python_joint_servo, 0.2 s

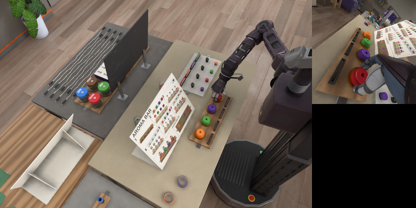R joints 92 67 -119 132 74 -34 -3, 346 -131 47, -2 -2 -100, 35 94 -2, 54, tips 13 6 105, 20 73 105, 6 73 105, -9 34 52, -18 33 46. Torso joints 663. Base. Camera 281 711 1201, 28 -47 -83, -91 -41 -8
arm.servo_j([1.602, 1.172, -2.070, 2.311, 1.298, -0.600, -0.050])
arm.gripper.move(0.054)
arm.move_thumb(0.013, 0.006, 0.105)
arm.move_index(0.020, 0.073, 0.105)
arm.move_middle(0.006, 0.073, 0.105)
arm.move_ring(-0.009, 0.034, 0.052)
arm.move_little(-0.018, 0.033, 0.046)
torso.move(0.663)
base.move(0.000, 0.000, 0.000)

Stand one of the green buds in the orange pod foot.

arm.servo_j([1.679, 1.175, -2.032, 2.278, 1.472, -0.655, -0.151])
arm.gripper.move(0.046)
arm.move_thumb(0.013, 0.010, 0.105)
arm.move_index(0.020, 0.068, 0.105)
arm.move_middle(0.006, 0.068, 0.105)
arm.move_ring(-0.009, 0.034, 0.055)
arm.move_little(-0.018, 0.033, 0.050)
